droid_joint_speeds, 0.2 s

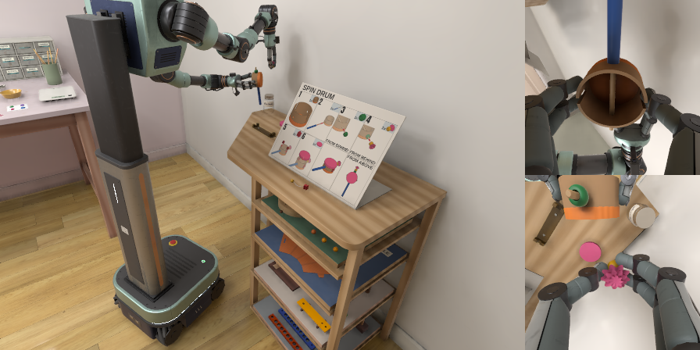R joints 63 -11 54 -10 -111 -19, 687 -153 1192, 11 -6 -99, 90 42 7, 8, tips 0 -13 145, 12 12 146, -12 13 146. L joints 33 -11 44 96 -68 149, 638 -88 1116, 30 -94 15, 92 32 23, 65, tips 0 42 146, 12 -40 147, -12 -41 147. Torso joints 879. Base. Camera -704 -1050 1544, 71 48 -52, 57 -82 3

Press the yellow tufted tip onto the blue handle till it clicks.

[0.06, -0.15, 0.07, 0.01, -0.01, -0.02, 1.00, 0.000, 0.000, 0.000, 0.000, 0.000, 0.000, 0.000, 0.000, 0.000, 0.06, -0.04, -0.37, 0.26, 0.55, -0.11, 0.60, 0.000, 0.000, 0.000, 0.000, 0.000, 0.000, 0.000, 0.000, 0.000, 0.000, 0.000, 0.000, 0.00]
